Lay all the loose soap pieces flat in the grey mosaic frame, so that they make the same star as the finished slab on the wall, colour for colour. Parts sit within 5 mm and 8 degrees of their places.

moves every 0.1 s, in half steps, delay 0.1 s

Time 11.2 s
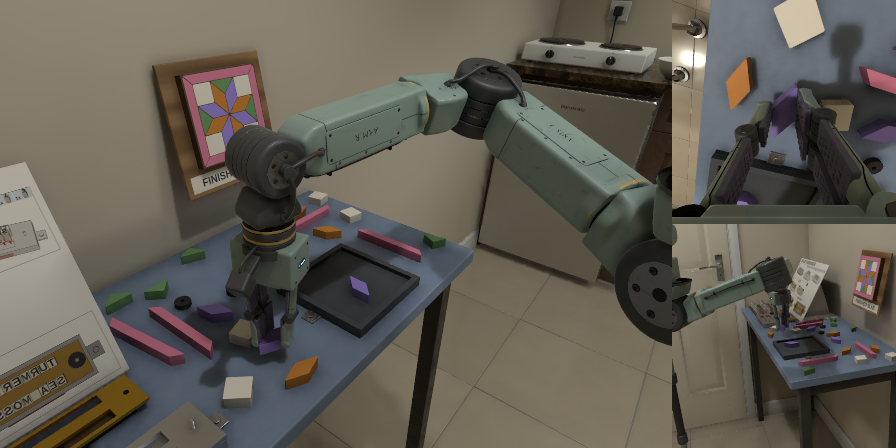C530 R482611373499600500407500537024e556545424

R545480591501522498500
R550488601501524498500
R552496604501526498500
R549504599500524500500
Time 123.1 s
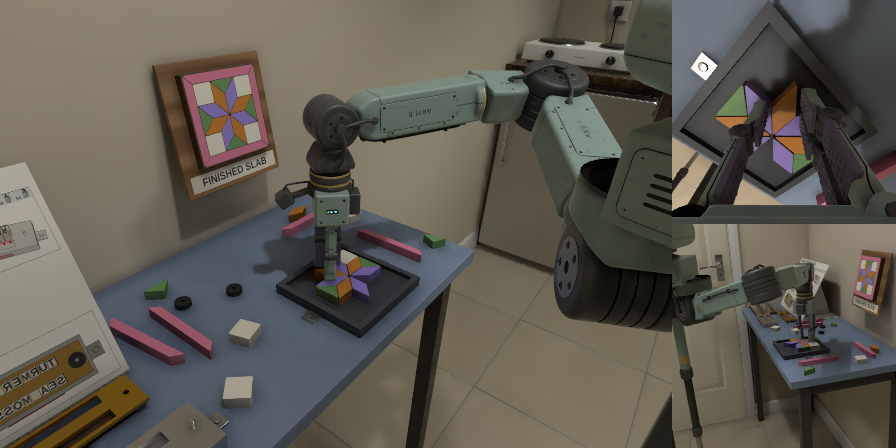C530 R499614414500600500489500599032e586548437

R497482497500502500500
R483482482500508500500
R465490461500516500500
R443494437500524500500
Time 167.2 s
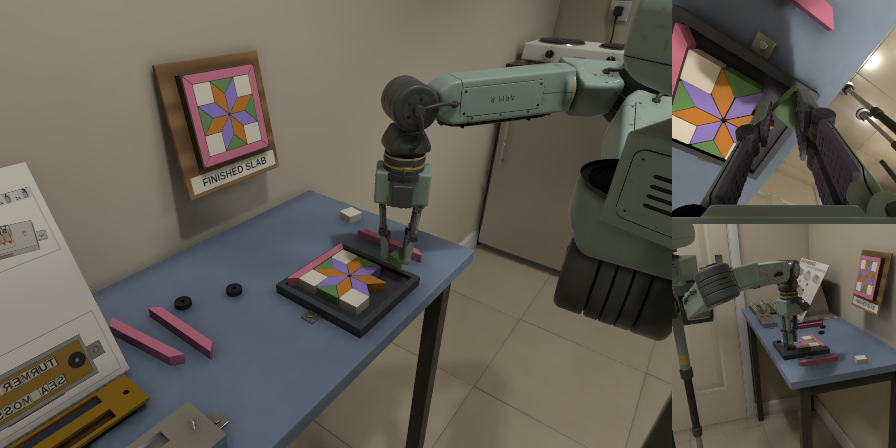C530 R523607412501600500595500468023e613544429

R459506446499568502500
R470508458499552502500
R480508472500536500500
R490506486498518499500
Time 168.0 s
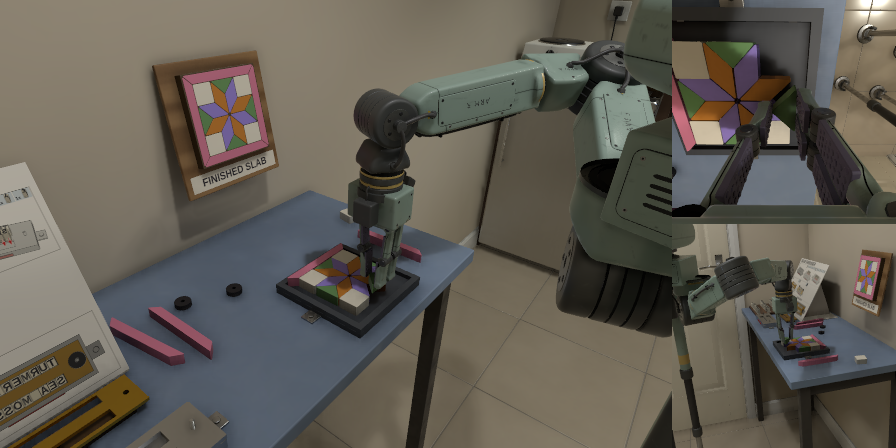C530 R518609404501600500579499438023e603540431

R503504503
R503508503
R501510503
R500512500
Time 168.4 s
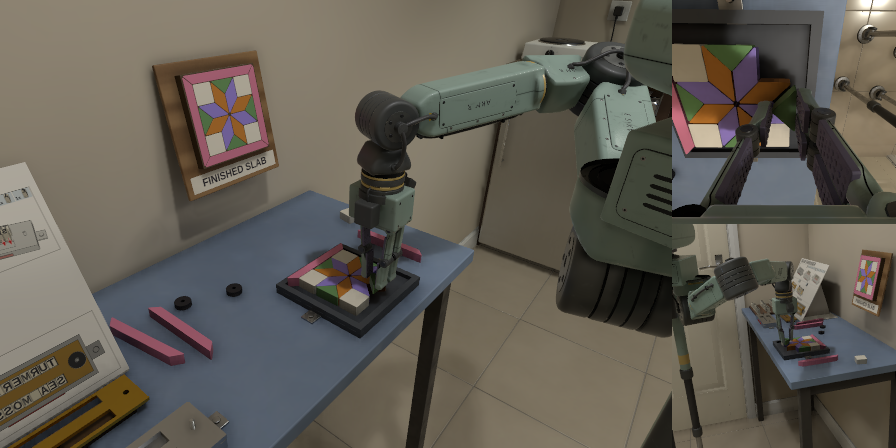C530 R518611404501600500579499438023e604541431

R500512500
R500512500
R498510499
R495508503501500503500
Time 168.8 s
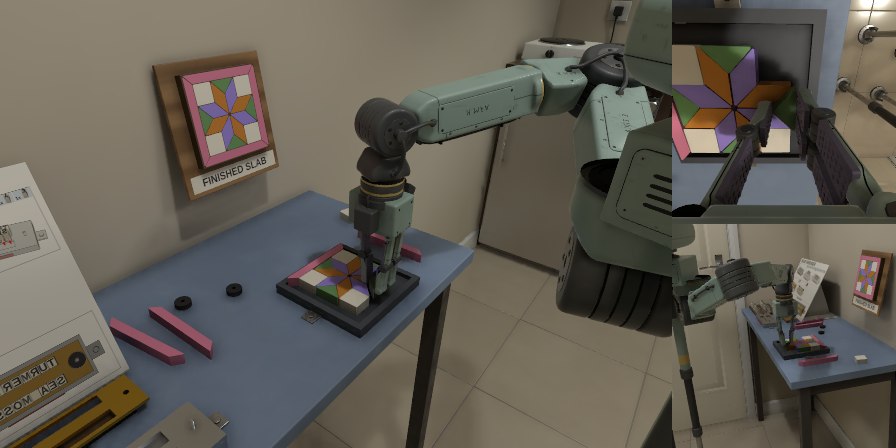C530 R518613404501600500579499438023e603541432

R494506504
hold
hold
hold
R502500501500500500510
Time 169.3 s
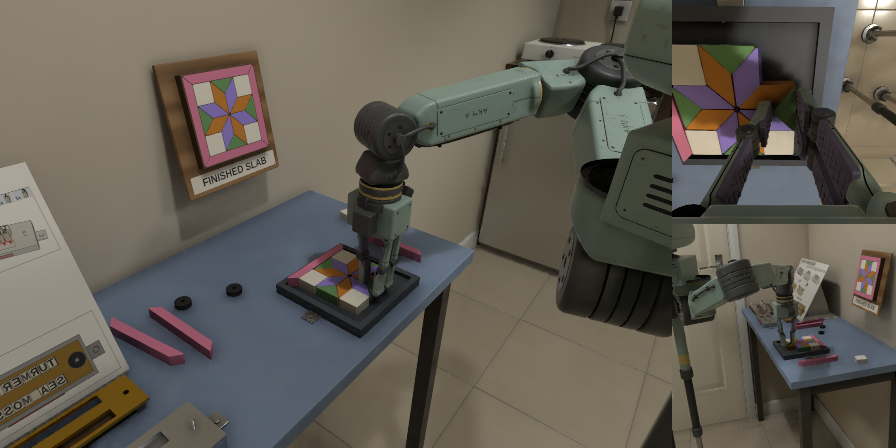C530 R517614405500600500579501438023e603542432

R500500500500500500508
hold
hold
hold
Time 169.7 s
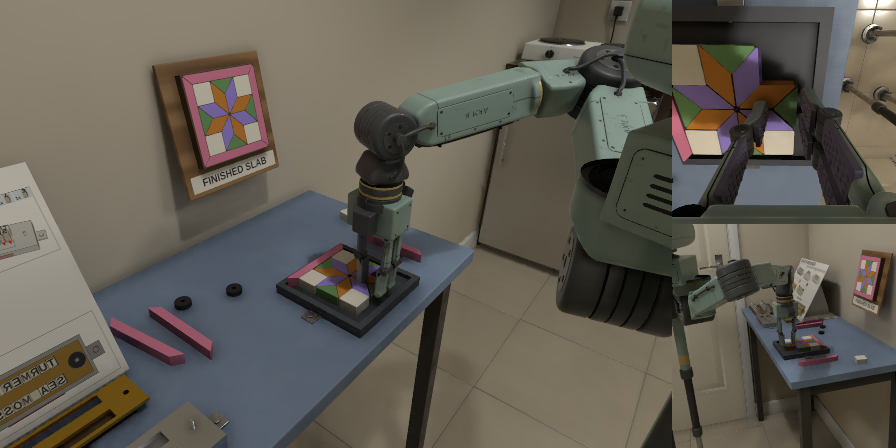C530 R517614405499600500579501438031e603542432

hold
R502490501499500497516
R501484504499498497500
R497484527500486500500
R494490555500472500500
R490494587500454500500e511536510
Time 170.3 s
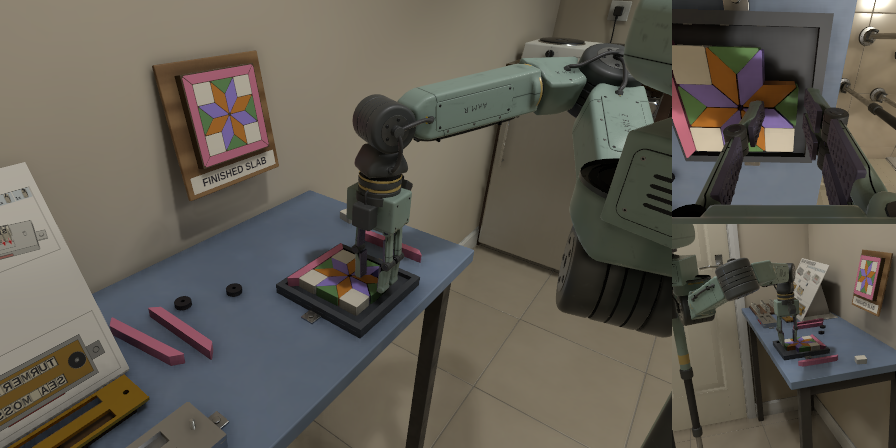C530 R517611410500600500584500446047e604543432

R486496609500440500500e508544513
R487500620500434500500e501548515
R488500623502432501500
R486500622502432501500
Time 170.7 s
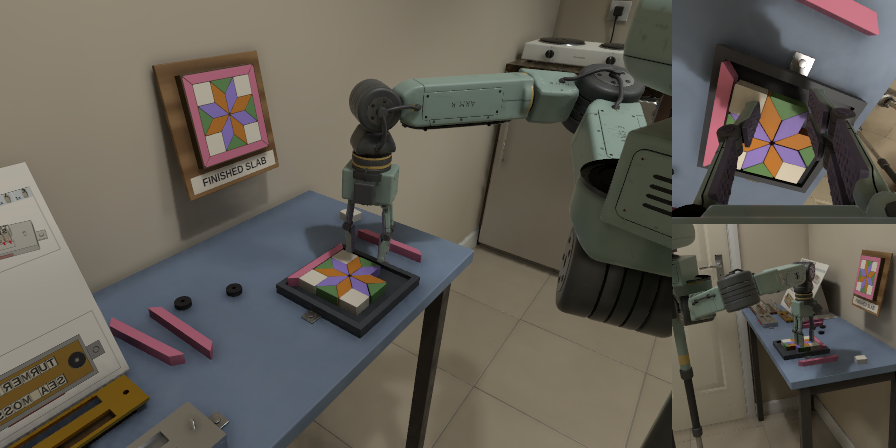C530 R514610433500600499599500487047e605552435

R486500622502432501500
R486502624502432501500
R486502622502434501500
R488504618502436501500
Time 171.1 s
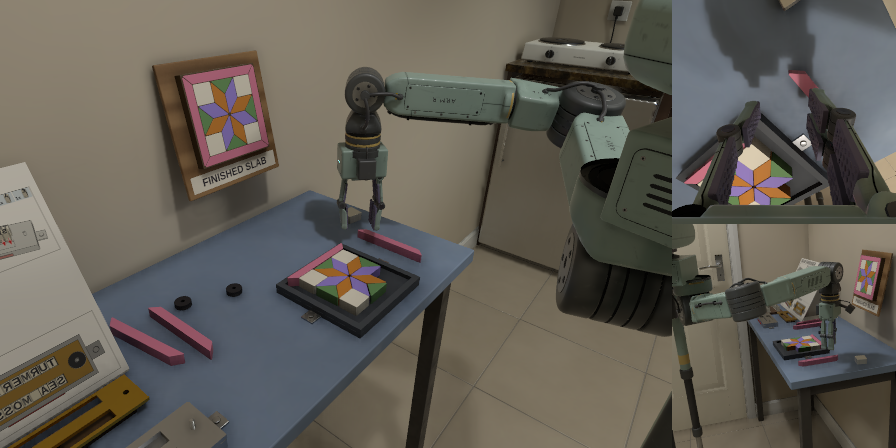C530 R512610455500600499596500529047e599557437

R488506606504442501500
R490508581504456501500
R493510552504472499500
R497506527503484499500
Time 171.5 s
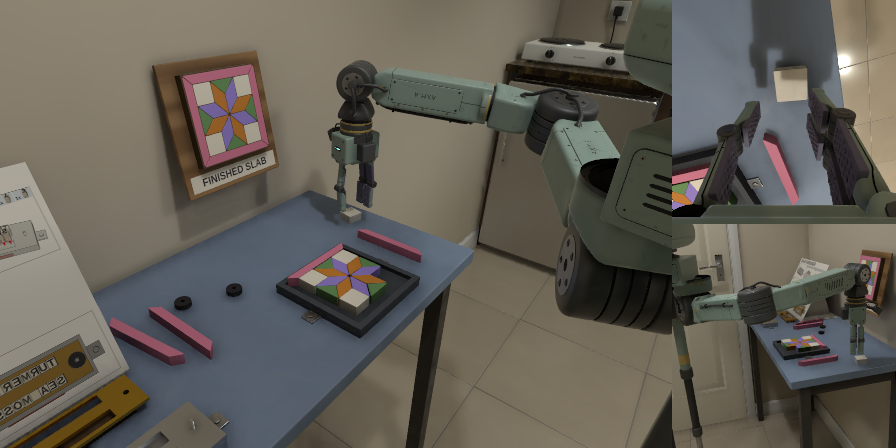C530 R510612475500600499578500562047e592560439

R499502508502494501500
hold
hold
R497512501
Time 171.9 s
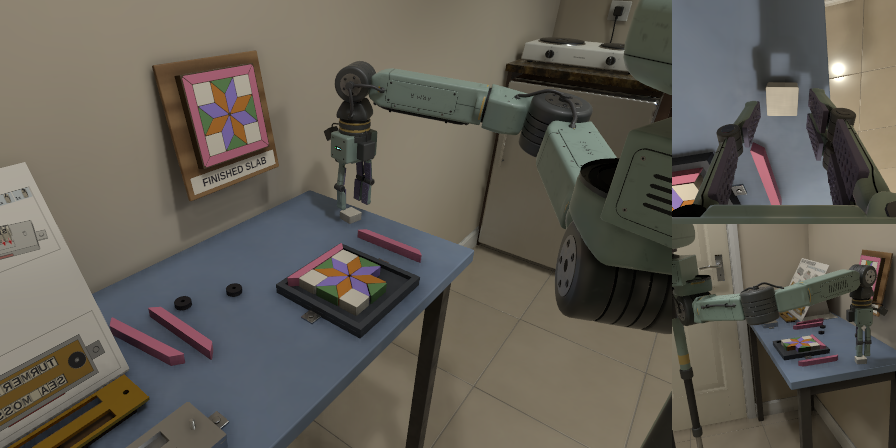C530 R510612476500600500577500564047e592560439

R496522501
R496528499
R498524499
R500516500
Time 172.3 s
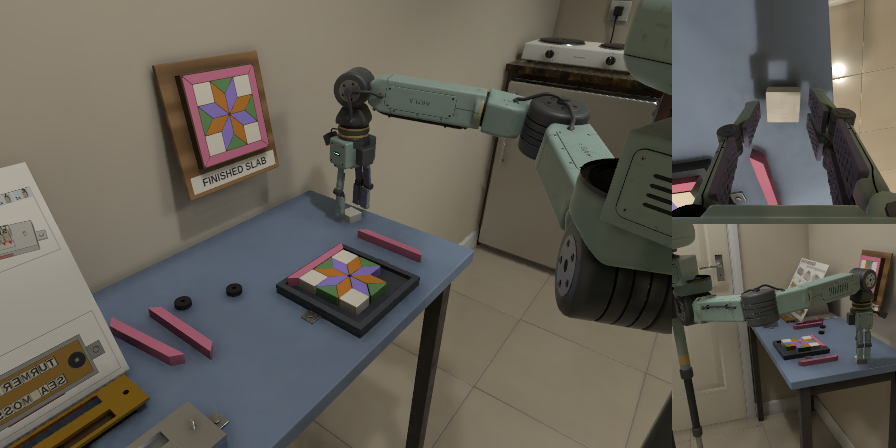C530 R509617476500600500577500564047e592562440

hold
hold
hold
R500500500500500500480
hold
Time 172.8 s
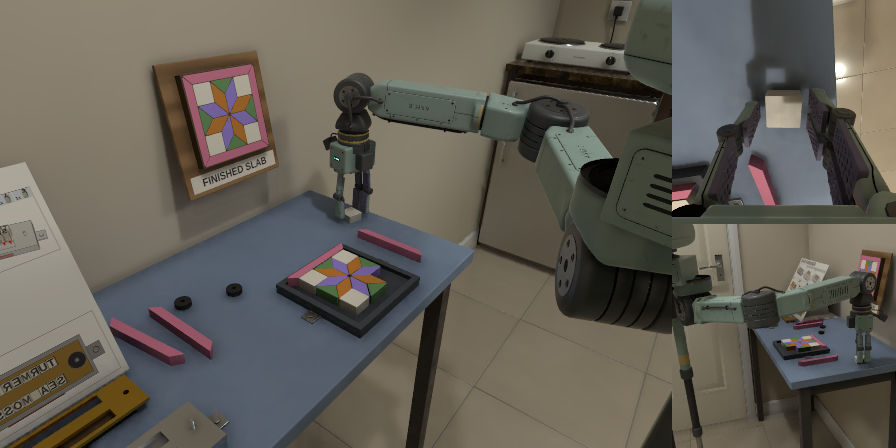C530 R509618476500600500577500564047e592563440

hold
hold
hold
hold
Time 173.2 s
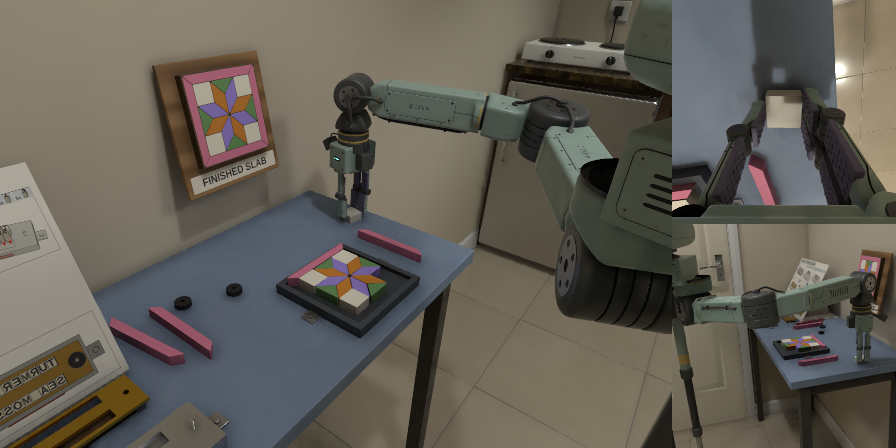C530 R509618476500600500577500564034e592563440

hold
hold
R500480500
R501460496
R506452475500498500500
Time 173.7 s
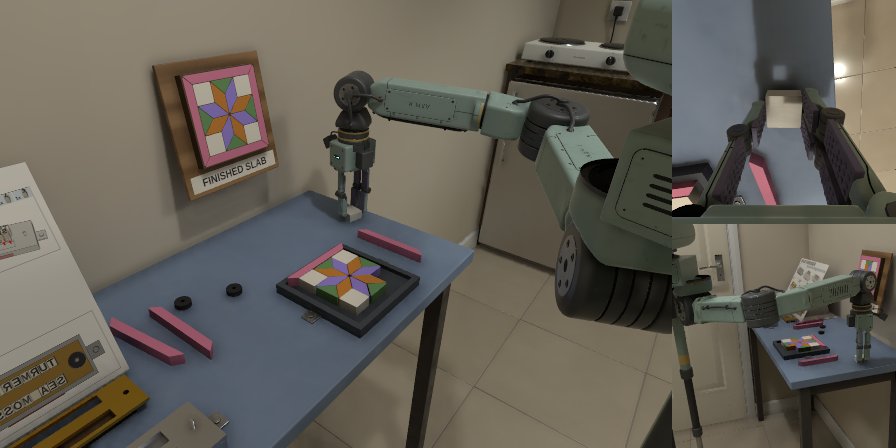C530 R510613476500600500577500564034e592561440

R513460449500496500500
R520472414500492500500
R526480384498490499500
R531488371498488499500e554496484
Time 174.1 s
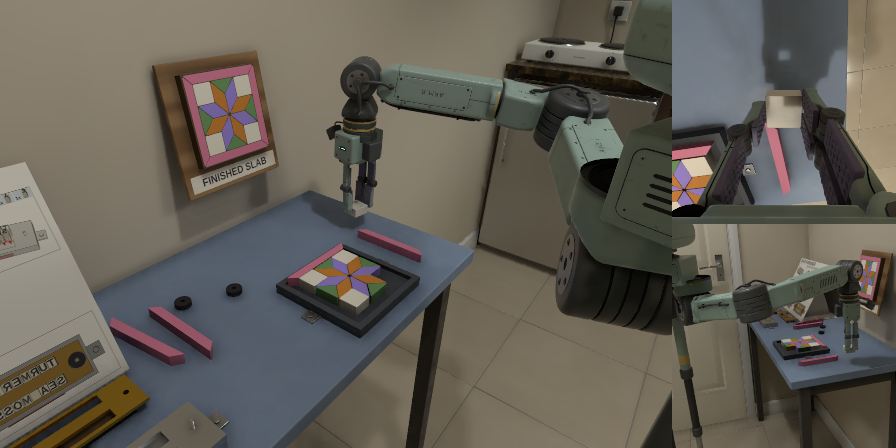C530 R514607457500600501573499569034e601556437

R531496369498488499500e545500486
R531500371498488499500
R531502371496488499500
R529504375496488499500
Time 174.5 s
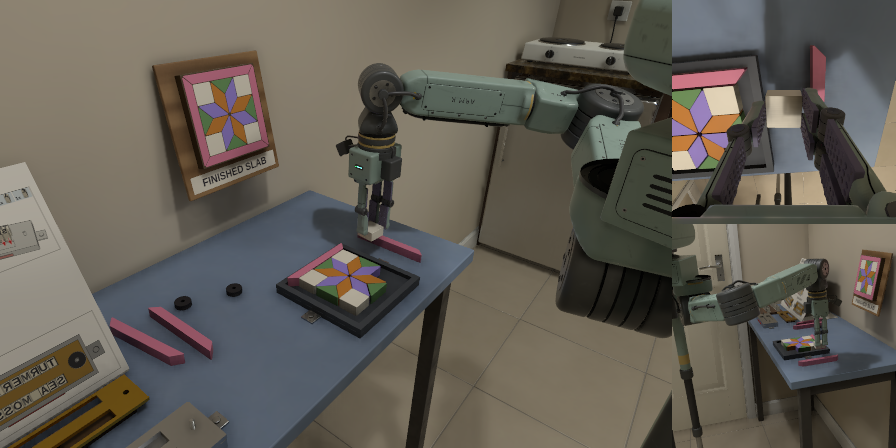C530 R519607434500600502567499574034e610556434

R526506386496488499500
R519508413498492499500
R514510439498494499500
R508508471
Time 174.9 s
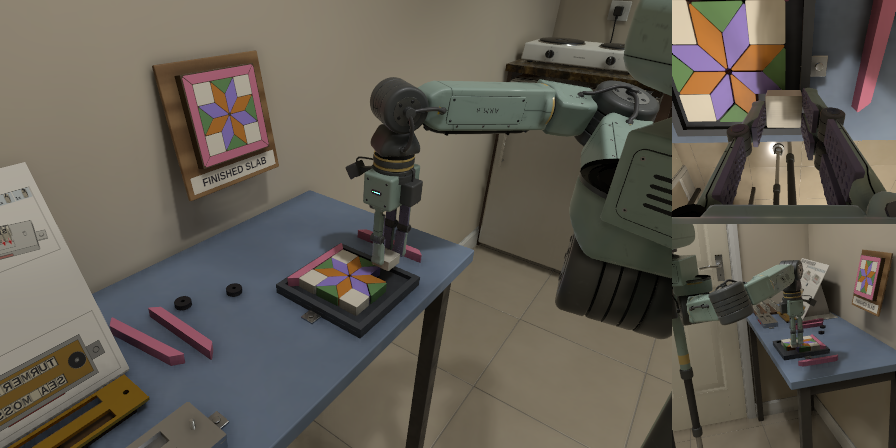C530 R524609415500600501563499578034e612555433

R501504490
hold
hold
hold
R497502501
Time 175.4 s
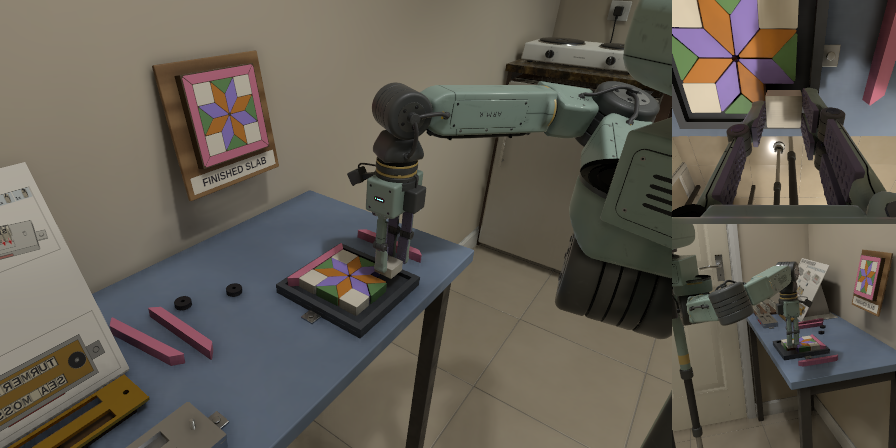C530 R524609414500600500562500578034e612555433

R497506501
R497510501
R500512500
R500512500
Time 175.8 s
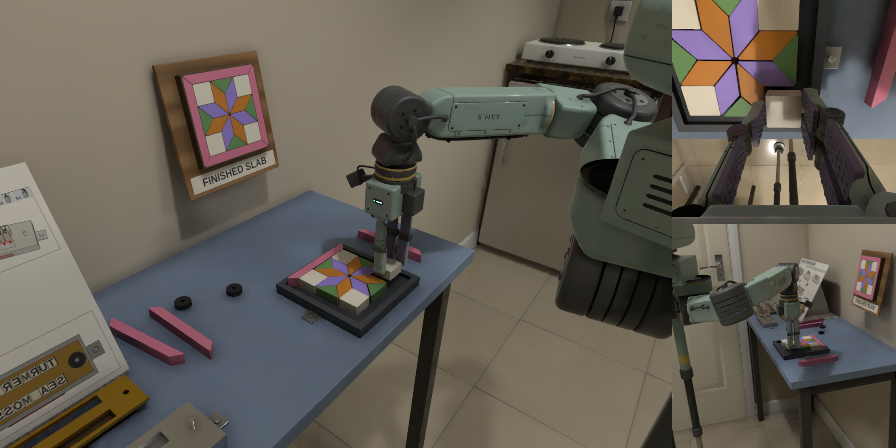C530 R524611414500600500562500578034e612556433

R500510500
R498510499
R496510499
R492508499
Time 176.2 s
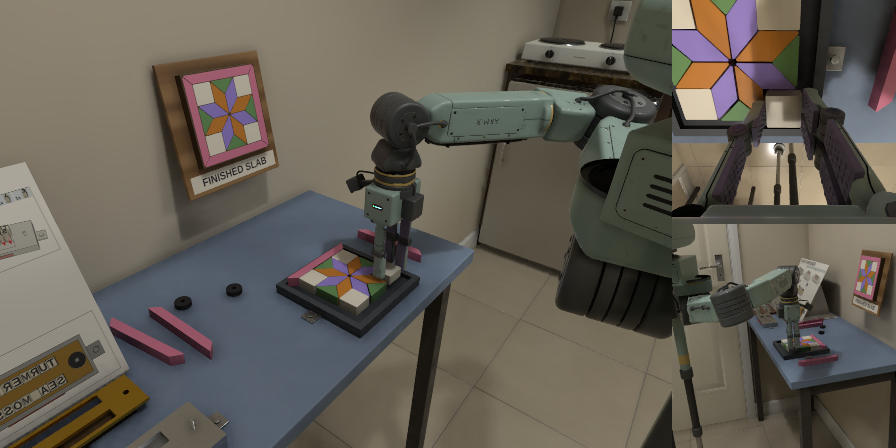C530 R523613414500600500562500578034e611557433

hold
hold
hold
R500500500500500500510
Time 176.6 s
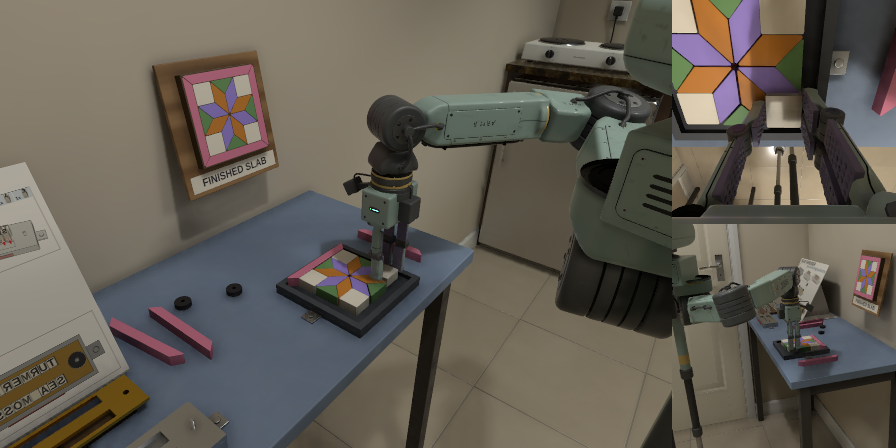C530 R522614414500600500562500578034e610557434

R500500500500500500508
hold
hold
hold
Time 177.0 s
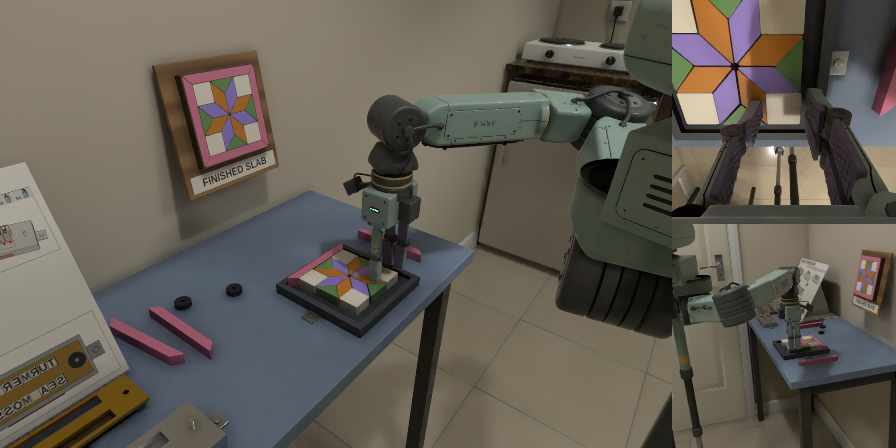C530 R522614414500600500562500578042e610557434

hold
R500492500500500500485
R501484504
R504484525
R508490551e518512496
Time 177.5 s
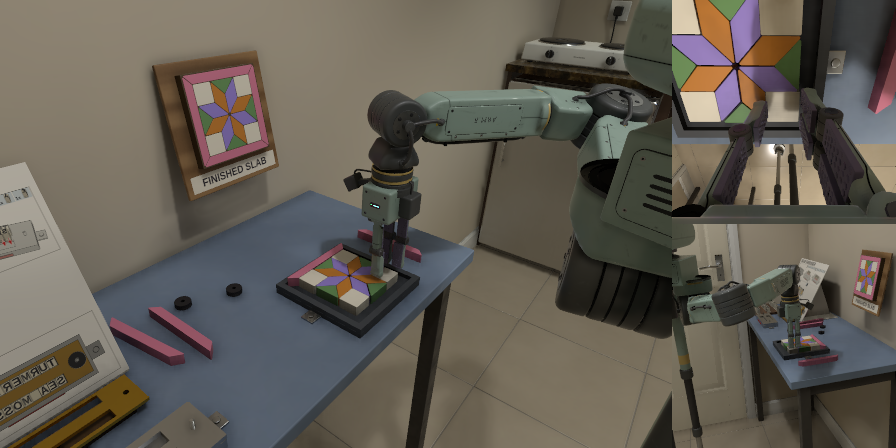C530 R523611416500600501562499578027e611556433

R514494583
R519498601
R519502606
R517506599
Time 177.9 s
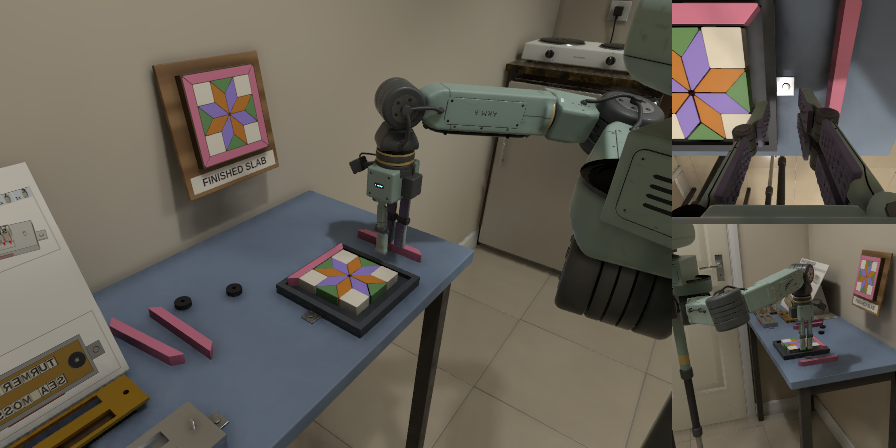C530 R526611434500600500562500578027e616559432

R512510576
R509510549
R504508525
hold
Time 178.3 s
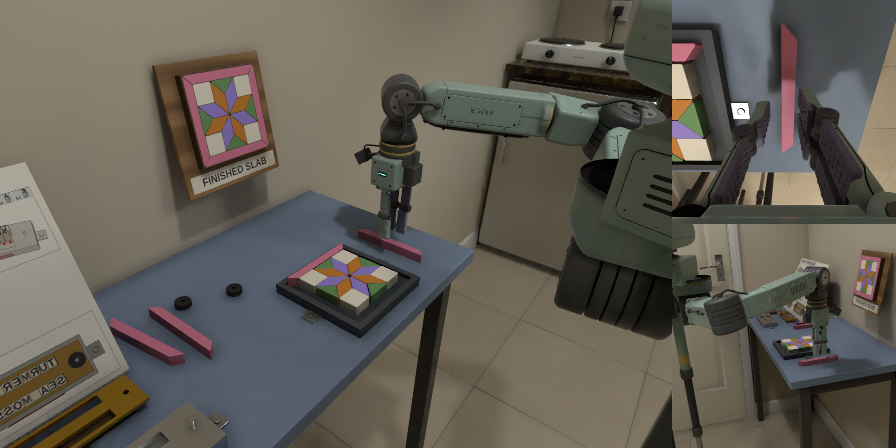C530 R528612446500600500562500578027e617561432

hold
hold
hold
R500510500
R500522500
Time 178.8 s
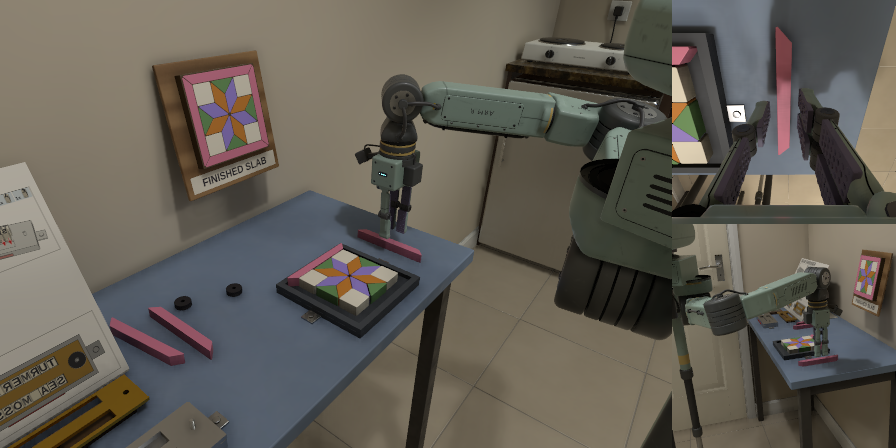C530 R528613446500600500562500578027e617561432

R500528500
R500524500
R500514500
hold
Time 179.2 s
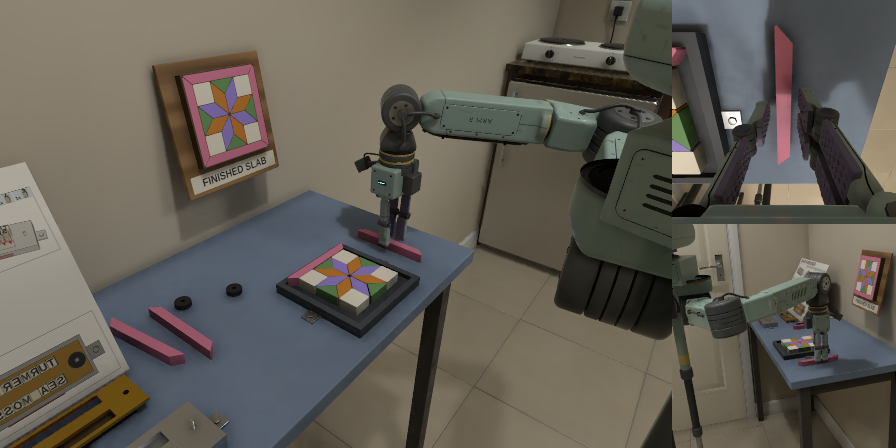C530 R528618446500600500562500578027e617563432

hold
hold
R500500500500500500481
hold
hold
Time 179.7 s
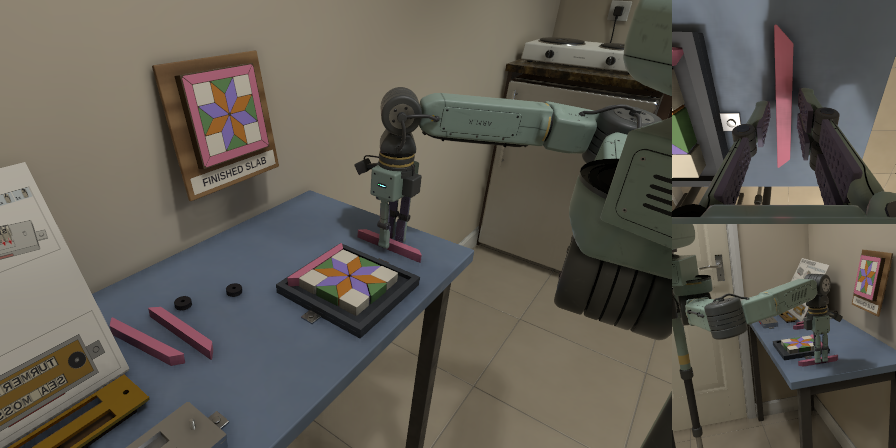C530 R528618446500600500562500578019e617563432

hold
hold
hold
hold
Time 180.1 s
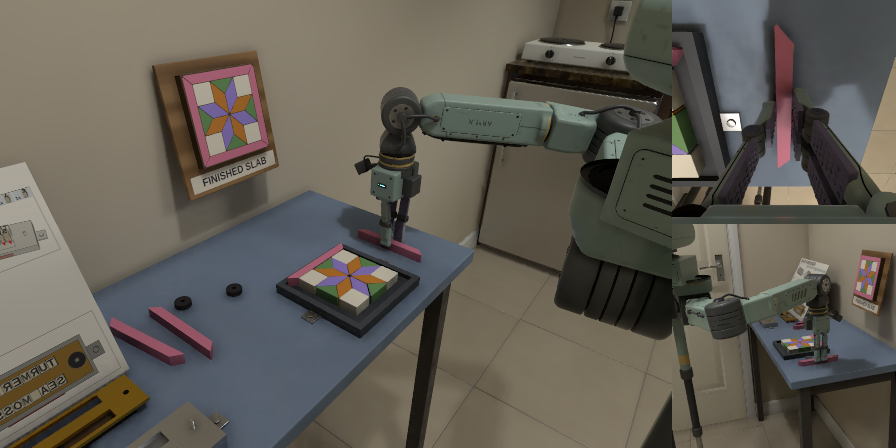C530 R528618446500600500562500578014e617563432

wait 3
R500480500
R501460498500496500500
R497454484500484500500
R495464465498466499500
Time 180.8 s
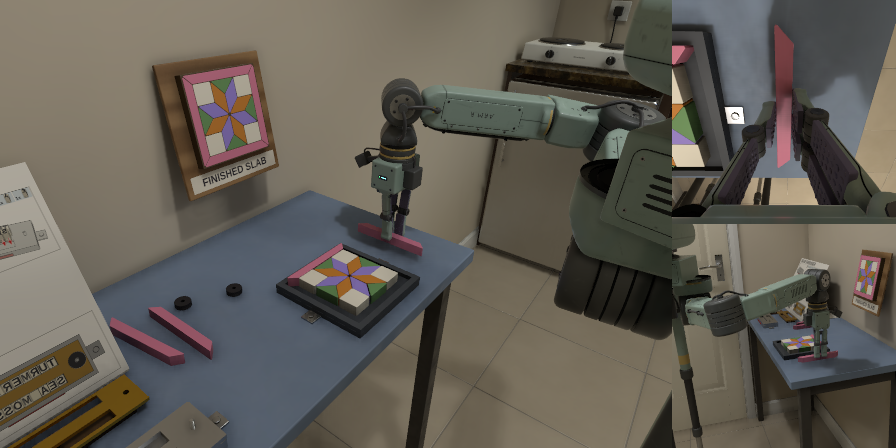C530 R528611444500600500556500583014e617560431

R491474444498446499500
R489482431500432500500
R488488424500424500500e489514509
R488492422498422499500e487496506
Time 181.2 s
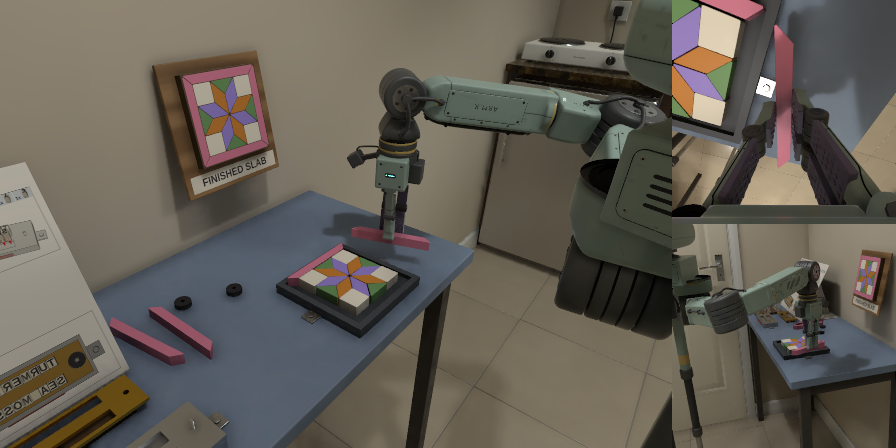C530 R526607430500600501512499599014e615560432

R490498423498422499500e487480502
R490500423498422499500e482484504
R488500424498424499500
R488502424498426499500
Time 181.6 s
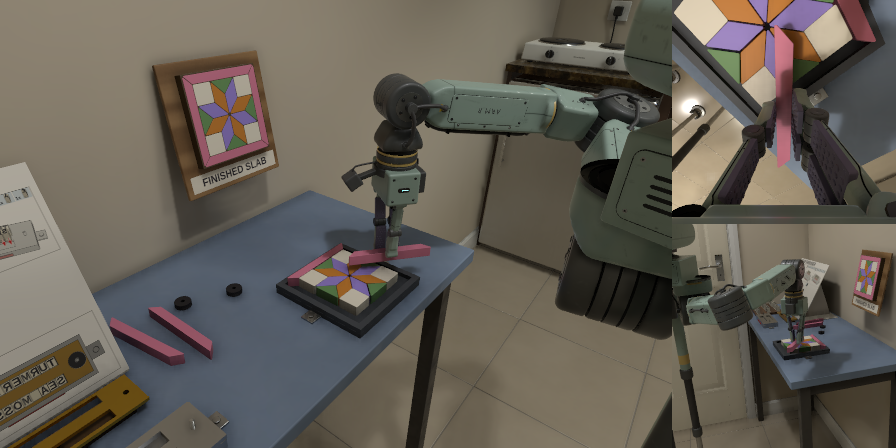C530 R524607416500600500464500593014e611558434

R489506427498428499500
R493508434498434499500
R493508451498450499500
R494508466499466502500
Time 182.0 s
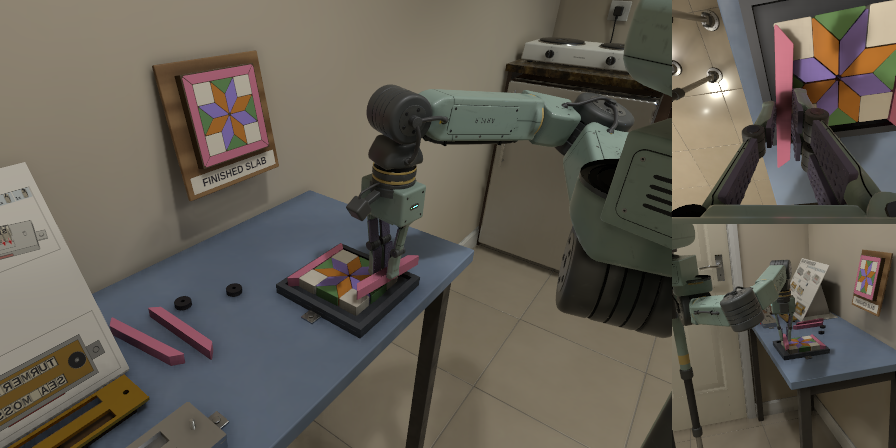C530 R522609403501600500426500568014e604561437

R497504484499484502500
hold
hold
R500500500
hold
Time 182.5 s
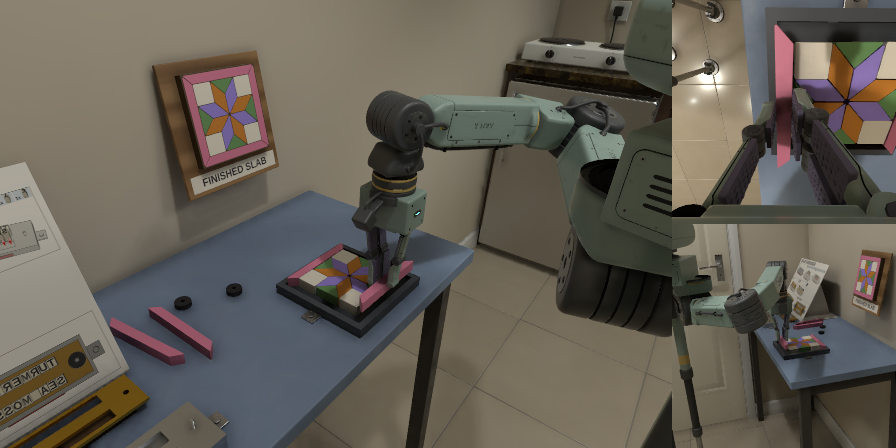C530 R521609401500600500422500562014e603562437

R501504498
R499506497
R499510497
R500510500
R499510502
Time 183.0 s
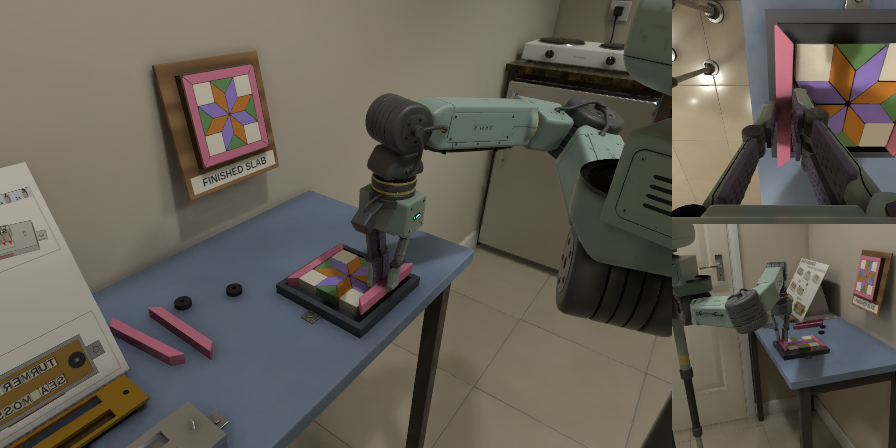C530 R521611400500600500422500562014e603562437

R497508503
R495508503
R497510501
R500510500
